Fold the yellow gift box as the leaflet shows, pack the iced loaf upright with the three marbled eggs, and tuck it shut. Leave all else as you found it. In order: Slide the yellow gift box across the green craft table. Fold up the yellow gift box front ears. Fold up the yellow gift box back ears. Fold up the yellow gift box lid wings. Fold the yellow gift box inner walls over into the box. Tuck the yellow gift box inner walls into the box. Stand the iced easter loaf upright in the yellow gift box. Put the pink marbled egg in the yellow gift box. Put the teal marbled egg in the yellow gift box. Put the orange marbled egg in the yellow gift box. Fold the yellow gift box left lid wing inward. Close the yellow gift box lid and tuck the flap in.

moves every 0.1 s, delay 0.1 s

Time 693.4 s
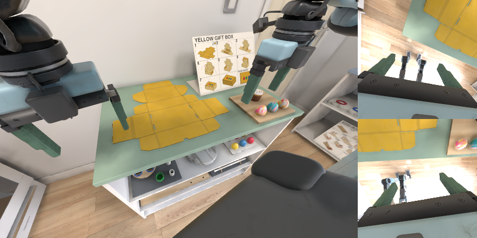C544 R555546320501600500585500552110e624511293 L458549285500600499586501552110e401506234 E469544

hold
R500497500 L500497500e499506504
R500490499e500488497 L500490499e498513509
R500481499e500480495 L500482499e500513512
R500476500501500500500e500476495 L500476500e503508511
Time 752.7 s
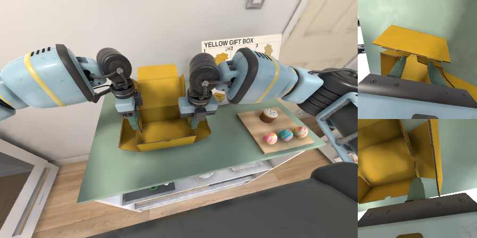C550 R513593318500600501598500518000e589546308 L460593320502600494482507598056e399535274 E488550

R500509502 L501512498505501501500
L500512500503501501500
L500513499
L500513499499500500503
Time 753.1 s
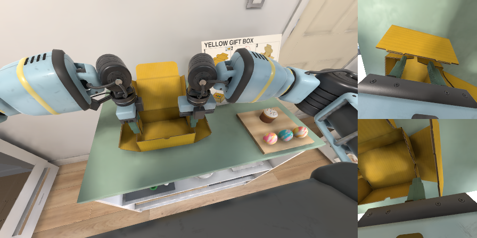C550 R512594320500600501598500517000e589546308 L460594319500600501482499598055e397535273 E488550

L500513499498500500503
hold
hold
hold
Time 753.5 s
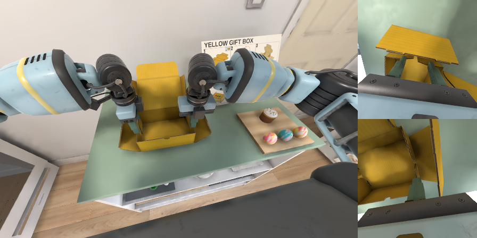C550 R512594320500600501598500517000e589546308 L460594319500600501482499598057e397535273 E488550

hold
R501504499 L500516499
R501497499499500500510 L500518499
R500477499499500500508e500485501
R501456502500500501523
R507451505499499506500
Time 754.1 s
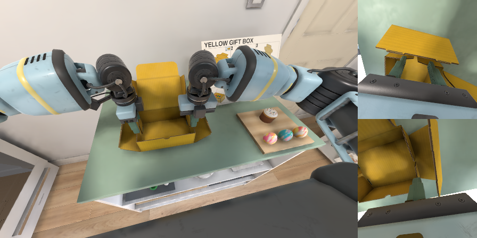C550 R512587319499600500598500517000e589540308 L460594319500600501482499598057e397535273 E488550

R516459507497499511540
R524473510497500517540
R528485513496500522540
R530495514495500525540
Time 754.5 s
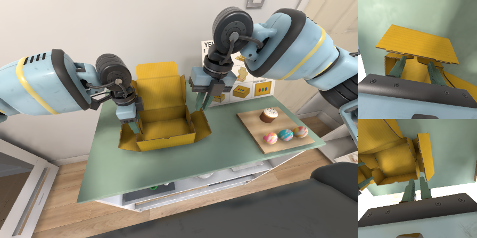C550 R520571322479598497596521518029e606540301 L460594319500600501482499598057e397535273 E488550

R528501515495500527540
R523512516495500528538
R517523517495500528539e531522468
R507533515496500526500e520523475
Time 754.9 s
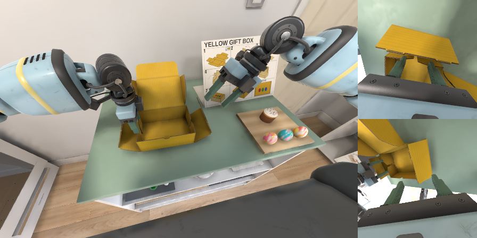C550 R532573328441580489579560515087e624550286 L460594319500600501482499598057e397535273 E488550

R495537511497501521500e508524486
R484534505498501512500e498520497
R478525500499500504500e492513505
R484513498
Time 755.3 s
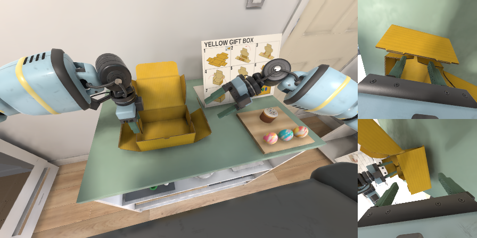C550 R528588330423562486561579511104e624559283 L460594319500600501482499598057e397535273 E488550

R494505499
hold
hold
hold
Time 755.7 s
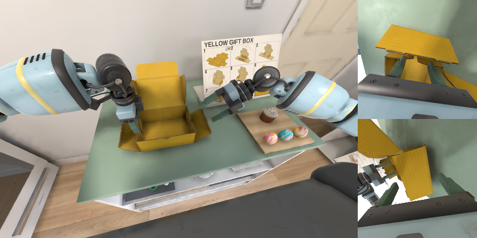C550 R525590329423562485561579511104e624559284 L460594319500600501482499598057e397535273 E488550

hold
R500501503
hold
R499501502
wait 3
R493506500
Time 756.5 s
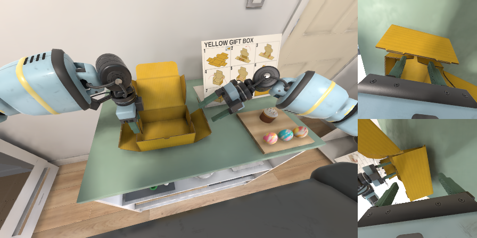C550 R525590330423562485561579511104e623559284 L460594319500600501482499598057e397535273 E488550

R486510498
R482510497
R481506498
R484501499500500498500
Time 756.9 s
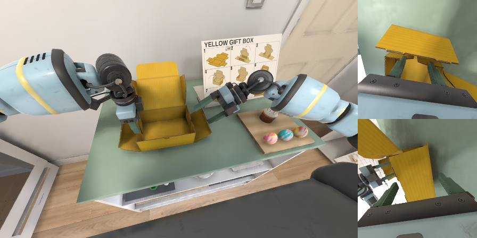C550 R519593328423562485561579511104e620562286 L460594319500600501482499598057e397535273 E488550

R487496499500500497500
R486492499500500500500
R485489499500500503497
R485489499499500506500
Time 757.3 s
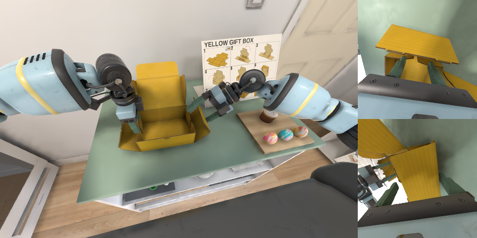C550 R513590327423563486562578512104e617561289 L460594319500600501482499598057e397535273 E488550

R485490499498500508491
R487495500498500506500
R489499500499500504476
R494506501
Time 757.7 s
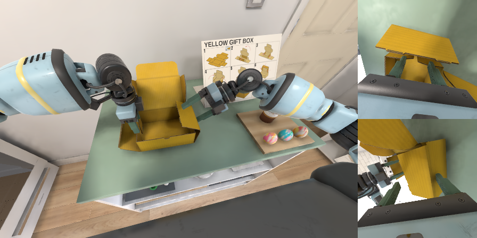C550 R507586326418555485554583510085e615563290 L460594319500600501482499598057e397535273 E488550

R500510501
R500508501
hold
hold
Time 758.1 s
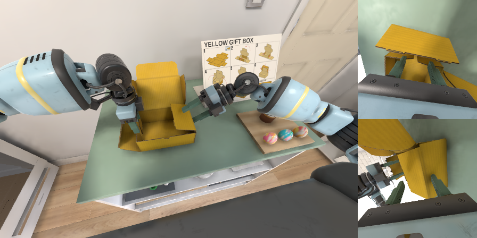C550 R507589326418554484554584510068e615565290 L460594319500600501482499598057e397535273 E488550

hold
R495509500503500484493
R492516500505500468490e476472527
R493515501505500469500e472473527
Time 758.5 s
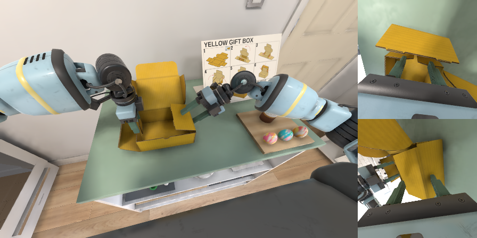C550 R506592326433573487572568513059e610559295 L460594319500600501482499598057e397535273 E488550

R494515501505501477495
R495516501508503482500
R495516502511504485493
R496516503513505486500
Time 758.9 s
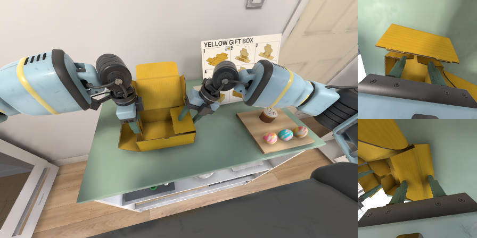C550 R506597327459591500590540517048e602552302 L460594320500600501482499598057e397535273 E488550

R496516503514504487490
R497515503514503489492
R497515502513503492492
R500515503512503497500
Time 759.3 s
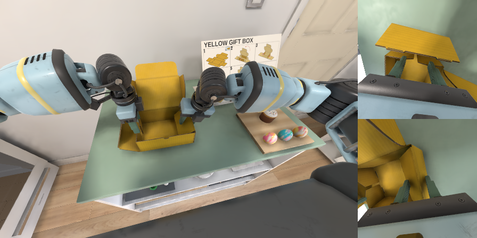C550 R507601328477595522597519518036e596550305 L460594319500600501482499598057e397535273 E488550

R500514504512503502490
R500514504511503506491
R500514504510502505490
R502515504507501492490
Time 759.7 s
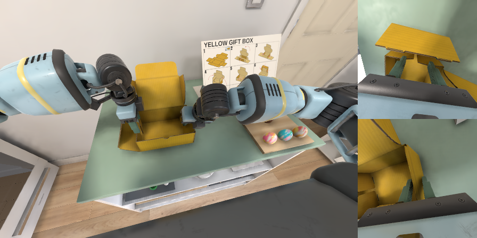C550 R508603329474588540596520518021e600553303 L460594320500600501482499598057e397535273 E488550

R503515504505500481490
R501513503502500484500
R500511503
R500509503499500499494
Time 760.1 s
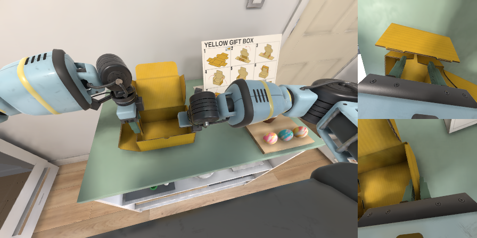C550 R510605329492589545598500518013e592551307 L460594320501600501482499598057e397535273 E488550

R500508502499500500494
R499508502499501500503
R499508502499501500497
R500508503499501500497
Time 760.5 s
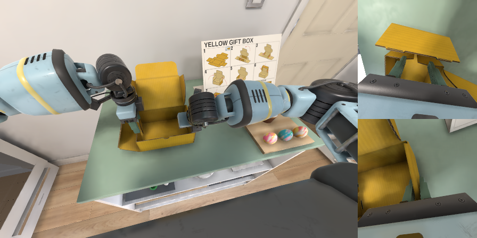C550 R510606329492589545598500519013e592552306 L460594319501600501482499598057e397535273 E488550

R501506502
R500507502500500500497
hold
R500507502
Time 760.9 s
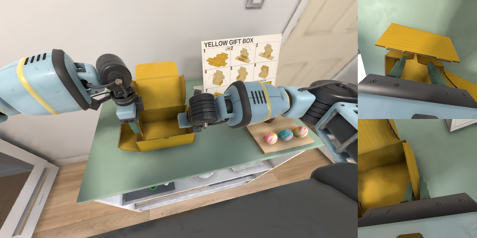C550 R510606329491589545598500519010e592552306 L460594320501600501482499598057e397535273 E488550

R500508502
R500510502499501500500
R500512502
R500515502
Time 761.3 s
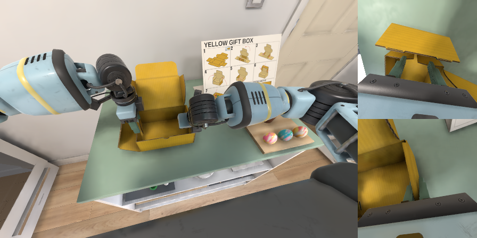C550 R510607329491589546598500519010e592552306 L460594320501600501482499598057e397535273 E488550

R499517501e499504500
R499518501
R499520501
R499523501
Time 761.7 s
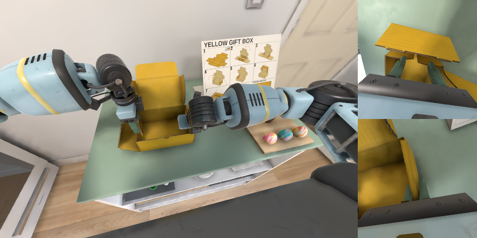C550 R510609330492589546598499518010e591553307 L460594320501600501482499598057e397535274 E488550

R499524501
R499524501
R499525502
hold
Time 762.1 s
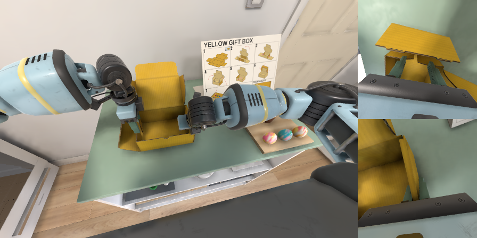C550 R510609330492589544598500518010e591553307 L460594320501600501482499598056e397535274 E488550

hold
hold
hold
hold
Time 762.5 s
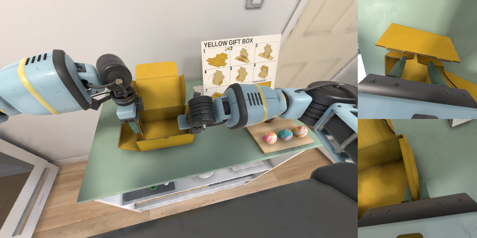C550 R510609330492590544598500518010e591553307 L460594320501600501482499598056e397535274 E488550

R499518503 L498511499
R499512502 L498503499499500501497
R499508503 L499487499
R499505503 L498470499500501500513
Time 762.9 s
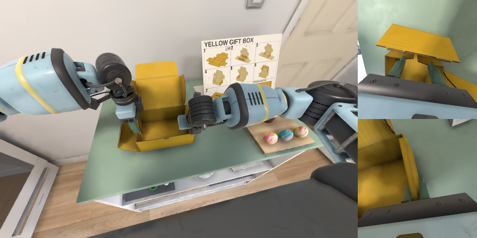C550 R510609328493590543598499519010e592552306 L460591318500600500482500598058e397534273 E488550

R499504503 L492457498503506497500
L485457496506513495521
L481469497510520492500e470491476
L481482500512526490513
